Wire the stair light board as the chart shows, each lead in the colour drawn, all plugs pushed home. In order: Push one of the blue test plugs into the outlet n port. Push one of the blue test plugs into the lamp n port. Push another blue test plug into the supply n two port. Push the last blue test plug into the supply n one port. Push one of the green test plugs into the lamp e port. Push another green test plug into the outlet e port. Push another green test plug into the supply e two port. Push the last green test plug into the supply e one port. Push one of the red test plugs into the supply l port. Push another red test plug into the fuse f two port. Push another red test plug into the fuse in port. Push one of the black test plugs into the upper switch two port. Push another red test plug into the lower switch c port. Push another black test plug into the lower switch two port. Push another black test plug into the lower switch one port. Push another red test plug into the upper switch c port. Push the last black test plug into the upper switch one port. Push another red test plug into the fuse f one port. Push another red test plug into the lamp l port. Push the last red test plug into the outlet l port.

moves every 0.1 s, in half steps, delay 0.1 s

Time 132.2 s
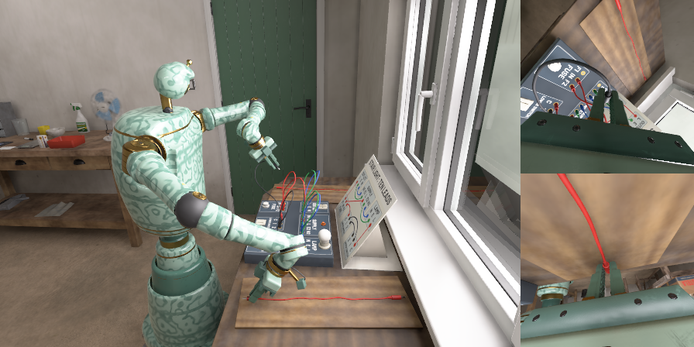C522 R480673438442582504494500400010e449592434 L505621575550585517582447522010e488564637

L479490396538586509500e529512409
L487496402539584503500e522526412
L494500406540584497500e517534418
L502500408541582491500e510536422
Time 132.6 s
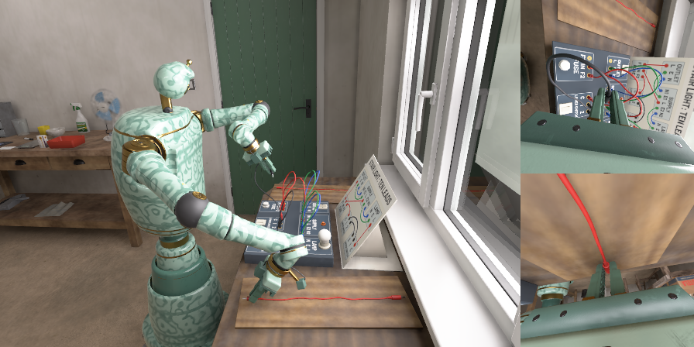C522 R480673438442582504494500400010e449592434 L502620556554583511580452465011e492566622

L504502404544582485500e506540417
L505502394544576481500e499542409
L502502383541568479500e492546400
L496500377533554481500e484540396
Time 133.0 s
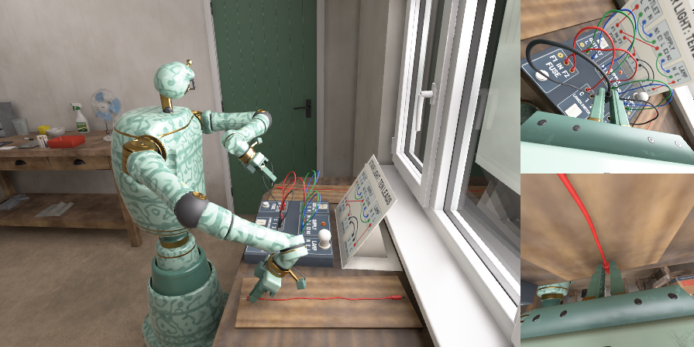C522 R480673438442582504494500400010e449592434 L503620532567574501536469412011e493576598

L490504376526542482500e475538395
L492508375525538479500
L494522381525540479500
L501556405527540480500
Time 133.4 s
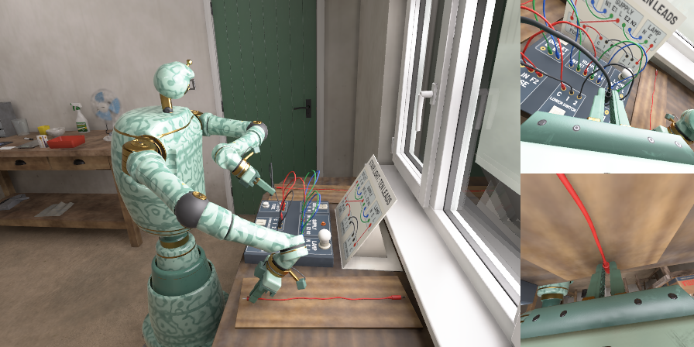C522 R480673438442582504494500400010e449592434 L501621509575566496509484402011e489581581

L507590433524536481500
L507610463516526483500
L502612480507516490500e477544483
L497594494e482536491
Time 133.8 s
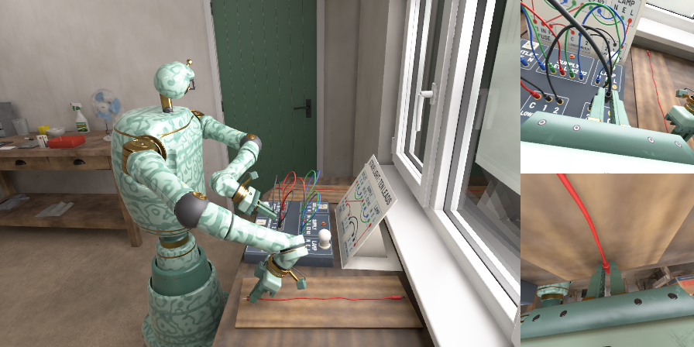C522 R480673438442582504494500400010e449592434 L502640496581558489486500401011e481592570

L496570500498502499500e487530495
L498548504e492522498
R500498500 L501530503498500499500
L499516502
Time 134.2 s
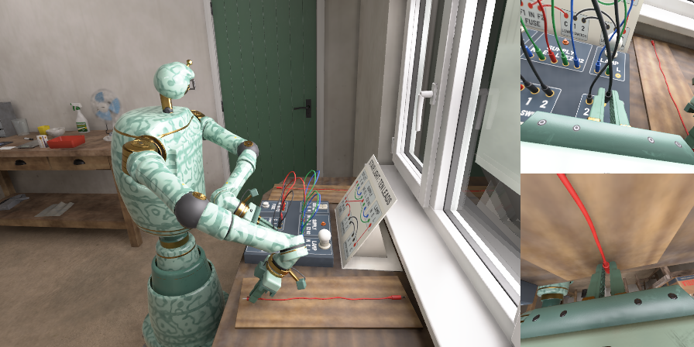C522 R480673438442582504494500400010e449592434 L502653495581557487484500401010e478598568

L499510502e495514504
L499504502e497514505
hold
hold
